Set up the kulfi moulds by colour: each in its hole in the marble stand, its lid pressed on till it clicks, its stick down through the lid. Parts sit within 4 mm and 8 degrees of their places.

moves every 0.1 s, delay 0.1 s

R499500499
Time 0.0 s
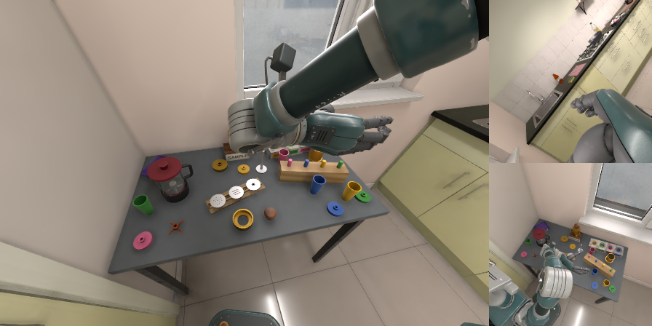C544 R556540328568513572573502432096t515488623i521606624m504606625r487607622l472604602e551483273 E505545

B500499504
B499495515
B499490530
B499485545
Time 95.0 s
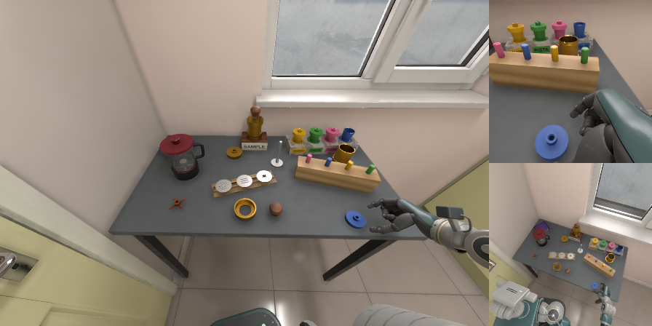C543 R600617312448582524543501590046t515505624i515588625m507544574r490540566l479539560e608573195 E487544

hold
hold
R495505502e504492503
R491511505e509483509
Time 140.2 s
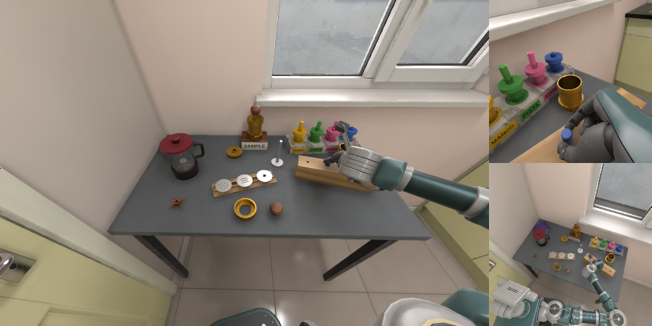C543 R581603360477578558593500537007t515531624i516562626m507544574r490541566l478539559e622555261 E487544

Rt501514496i502484495m500500497r500500497l501500498
Rt502520493i504480492
R499493499t502518494i503483493m500500497r500500497l501501497
R499483499t501515495i502485494m500500497r499500497
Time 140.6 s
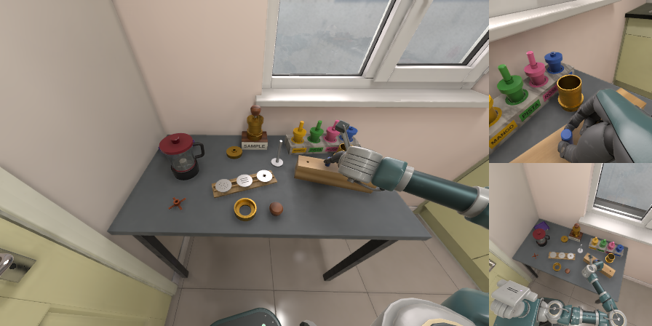C543 R581603360477578558593500537003t515533624i518558625m507544571r491541563l479540558e622555261 E487544

R499472499t501513496i500486495m500500497l500500498
R499466498t501512497i501488496m500500497r500500497l500500498
R499464498t502510497i502490497m500500497l500500498
R499464498t501509498i501491497m500500497r500501497l500501498
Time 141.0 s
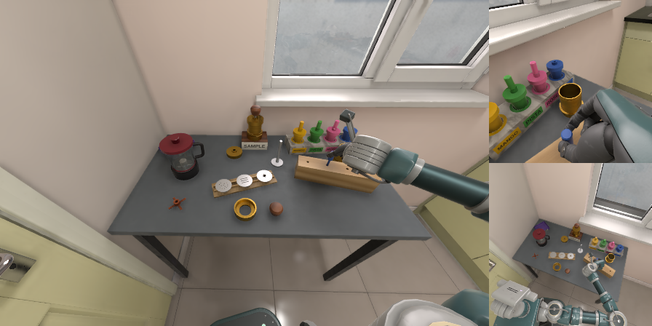C543 R581592360477578558593500537004t515532624i516559625m507544568r490541560l479540555e623554260 E487544

R503467504t501507498i501493498m500500497l500501498
R510472512500502500500t501505499i501495499m500500497l500501498
R519478523t501504499i501496499m500500499r500501499
R527481533500503500500t501503499i501496499m500500501r500501501l501500500
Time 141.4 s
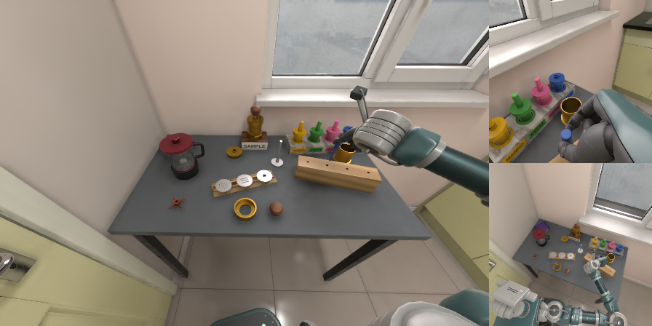C543 R585579365478578558594501535005t515532624i516559626m507544564r490542557l478541552e622554263 E487544

R533484540500503500500t500502499i500497499m500500503r500500502l501499502
R535488542500503500500i500498499m499500504r500499503l501499503
R535490542501503499500t500502500m499499504r500499503l500499503
R535492542501503499500t501505499i501495499
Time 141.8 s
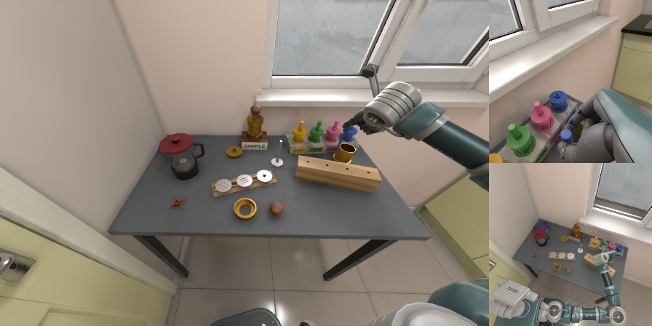C544 R599574382480578559595501532006t515531624i516560625m506544568r490541560l479540555e619555272 E487544

R535494542501503499500t501509498i501491497m500500499r500500499l500500499
R536496543501503500500t501510497i501490497m500500497r500501497l500501498
R536499543501503500500t501509498i501492498
R535501542501503500500t501508498i501493498m500500497r500501498l500501498
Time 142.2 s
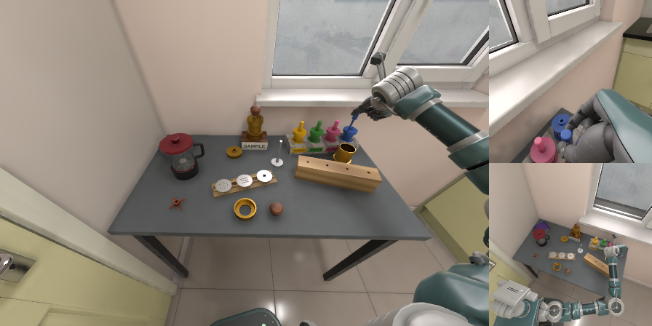C544 R614573400482578560596501528004t515532624i516559625m506544566r490542559l478541554e613556284 E487544

R529505536501503499500t501507498i501494498m500501498r499501498
R522510526501504499500t500505499i500495498r500500499
R513510515t500503499i500497499m500500501r500500501l501499501
Rm500500503r500499502l501499502
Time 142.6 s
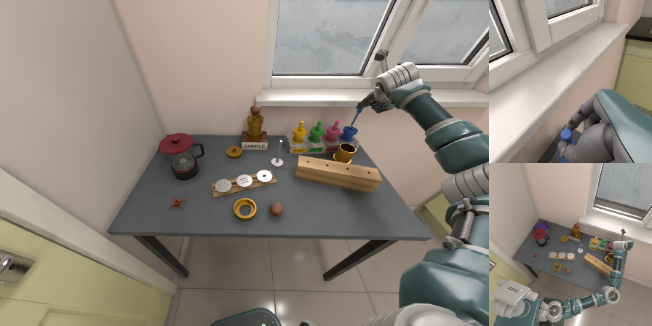C544 R623576411484578560597500525005t515532624i516559625m506544565r490542557l478541552e607557293 E487544

R500501500r500499503
Rm500500503l500500502
Rt501505499i501495499
Rt501506499i501494498m500499500
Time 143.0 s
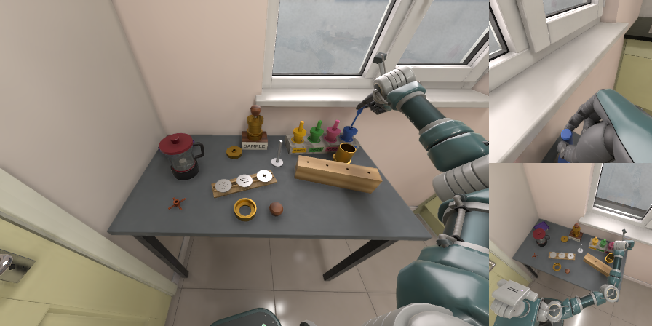C544 R624577412485578561597500524005t515531624i516559625m506544568r490541560l478540555e607557294 E487544

R499502499500500499500m500500499r500501499l500500499
R499505499499500498500t500505499i501495498e500495501
R499508499t500504499i500496499r500500499e500495500
R500508498i500497499l501500500
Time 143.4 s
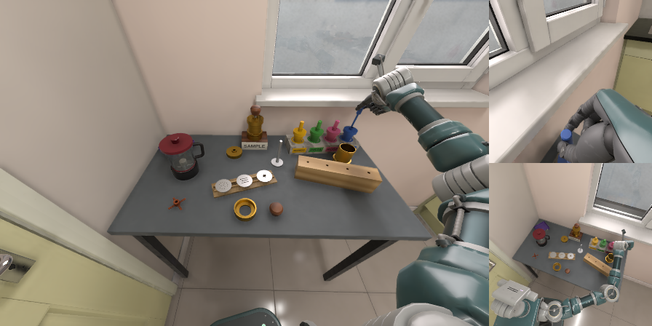C544 R624579412486579560597498524005t515531624i516559625m506544568r490542560l478540554e607556293 E487544

Rt500505499i500496499
R499502499
Rt500504499r500500501
hold
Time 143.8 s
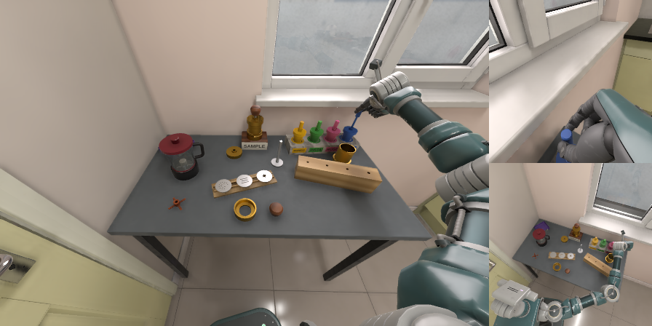C544 R625581412486579560597498524005t515532624i516559625m506544568r490541560l479540554e607556293 E487544

Rt500503499i500497499m500500501l500500501
R499503498t500502499m500500502r500500501
R499511497r500500502l500499502
R499520497t501504499i501496499
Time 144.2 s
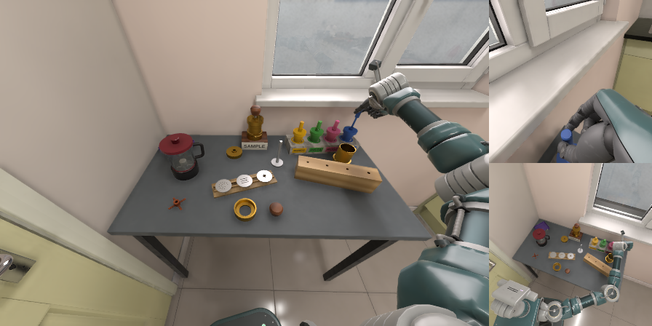C544 R624583412486579560597498524006t515531624i516559625m506544569r490541561l478540555e607557293 E487544

R500525498t501508498i501493498r499500500l501500500
R500525499t501510497i501491497m500500497r500500497l501501498
R500521499i501491497
R499514498t501509498m500500497l500500498
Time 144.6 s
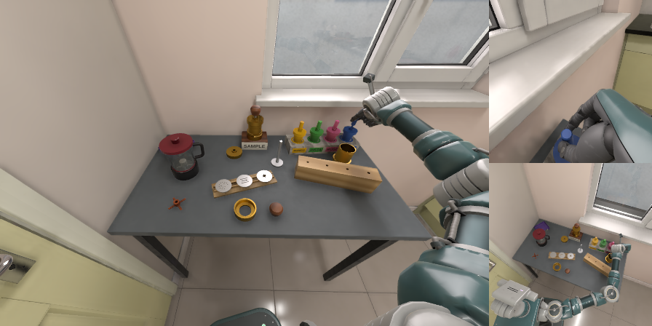C544 R625594412486579560597498524004t515532624i516559625m506544567r490541560l479540554e608559292 E487544

R498506498m500500497r500501497l500500498
Rm500500497
R499500499500500499500
Rt500508498i501492498m500501498r499501498l500501498
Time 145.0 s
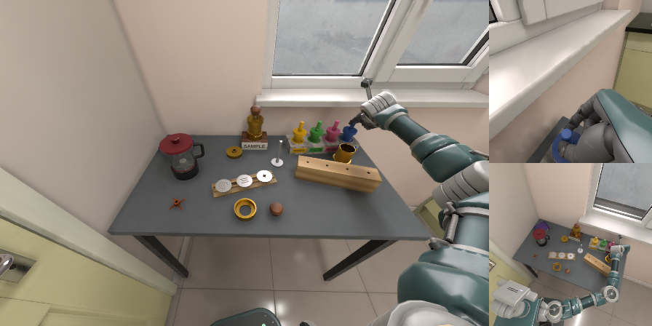C544 R625594412487579560597498524004t515532624i516559625m507544564r490542557l479540552e608560292 E487544

Rt500507498i501493498r499501499l500501499
Rt500505499i501495499m500501500
Rt500501500i500498500m500499501r500500501l500500501
R499501499t500499500i500500499r501499501l500499501
Rt500499500i500501499
Rt500498500i500502500
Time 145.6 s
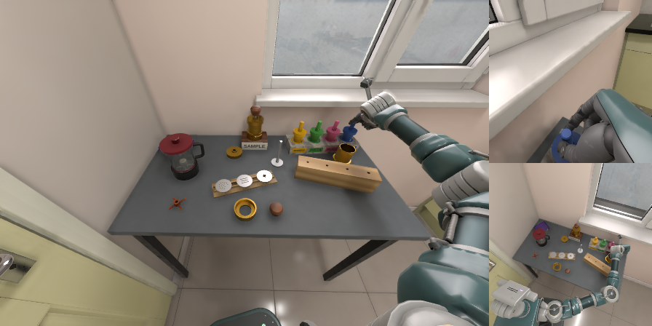C544 R625595412487579560597498524006t516531624i516560625m507544564r490542557l478541552e608560292 E487544

Rt500498500i500503500
Rt500497500i499503500
Rt500498500i499503500m500500502r500500502l501500502
R499498498i500503500l500500503
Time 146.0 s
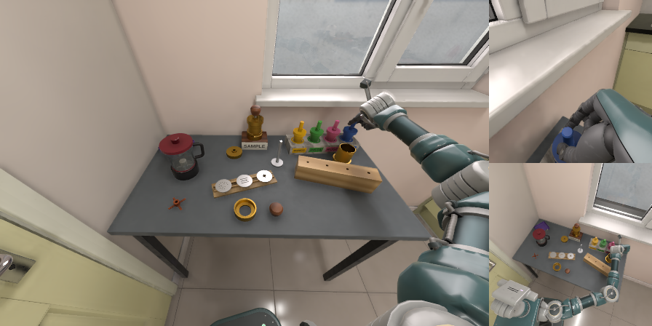C544 R625595412487579560597498524010t515528624i515564625m507544564r491542558l478540553e608560292 E487544

Ri500502500m500499507r499499506l500499503
R499498498m500500505l500500503
Rr500499505l500500503
Rm500500502r500499503
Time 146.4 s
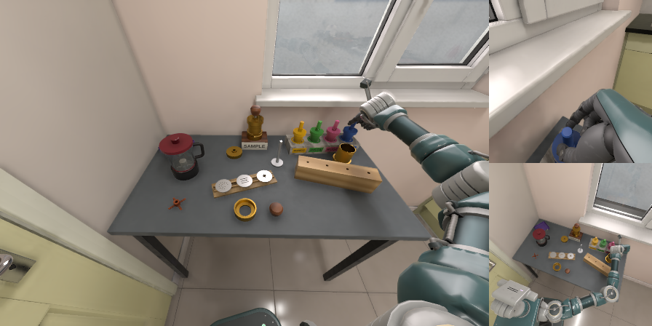C544 R624595412487579560597498524012t515528624i515566625m507544570r490540564l478540557e608560292 E487544

Rm499500502r500500502
Rr500500501l501500501
Rm500500502
R500493496t500494500i500506500m500500502
R500483494t500488500i500512500m500500502l500499501
R503473490t500486500i500513500
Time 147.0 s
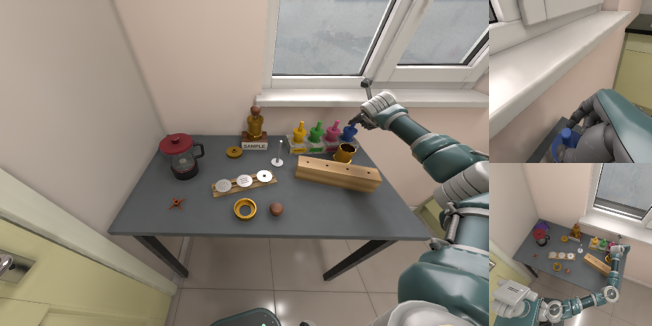C544 R625592411487579560597497524019t515523624i515571625m506543574r490540566l479540559e608559291 E487544

R507469487
R516470483
R525473479
R528479479
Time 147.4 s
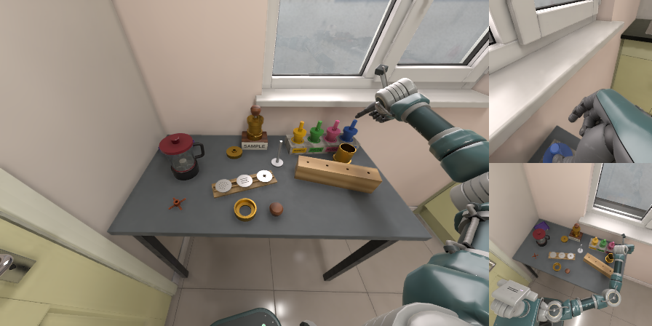C544 R631581405487579560597497524033t515513624i515580625m506543574r490540566l478539559e612556286 E487544

R525486482
R517492488
R508496494
hold
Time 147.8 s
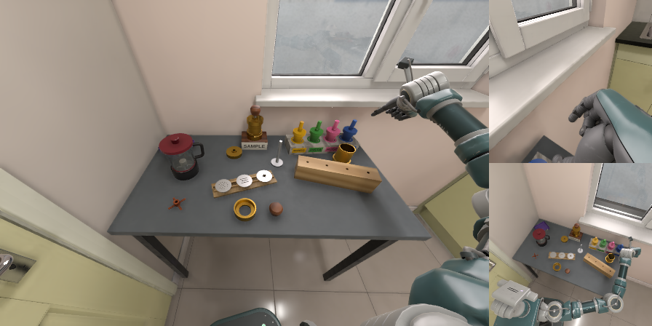C544 R639577400487579560597498524033t515513624i515580625m506543574r490540566l478539559e614555282 E487544

hold
hold
hold
hold
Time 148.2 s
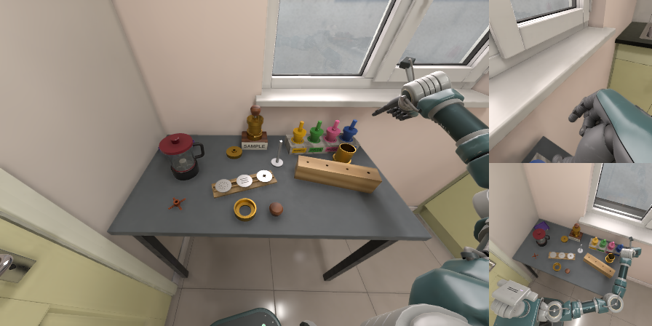C544 R639577400487579560597498524033t515513624i515580625m506543574r490540566l478539559e614555282 E487544

hold
hold
hold
hold
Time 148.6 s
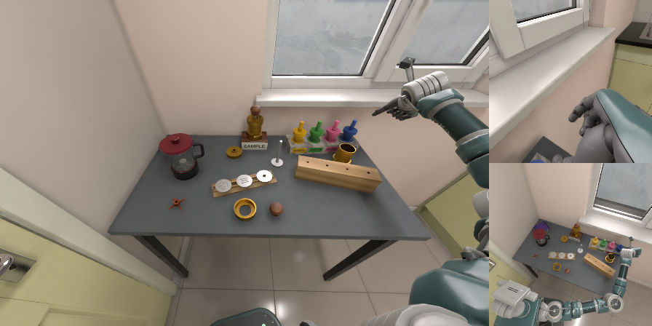C544 R639577400487579560597498524033t515513624i515580625m506543574r490540566l478539559e614555282 E487544

hold
hold
hold
hold
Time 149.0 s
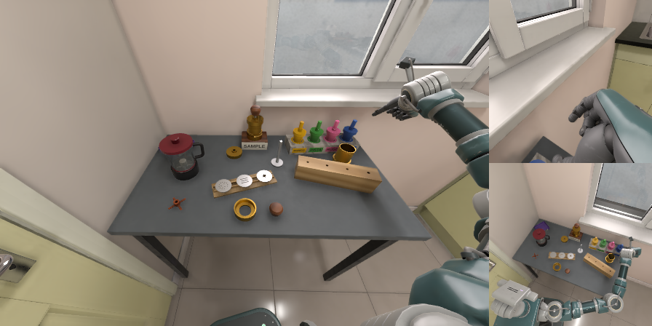C544 R639577400487579560597498524033t515513624i515580625m506543574r490540566l478539559e614555282 E487544

done
